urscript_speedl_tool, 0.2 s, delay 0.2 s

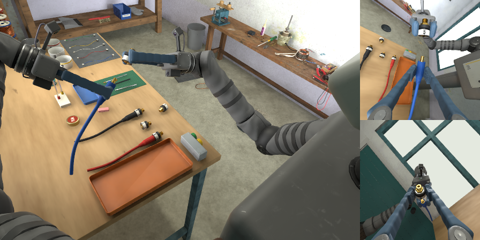R -110 333 583, -86 -29 -43, -52 52 68, 28. L -171 387 499, 82 55 17, 48 -48 -74, 20. Camera 711, 4 69 72, 100 -6 0

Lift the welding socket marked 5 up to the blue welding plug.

speedl(in_tool([-0.004, 0.000, 0.000, 0.00, 0.00, 0.00]), a=5) # right
rq_move(255) # right
speedl(in_tool([0.002, -0.001, -0.001, 0.00, 0.00, -0.02]), a=5) # left
rq_move(255) # left
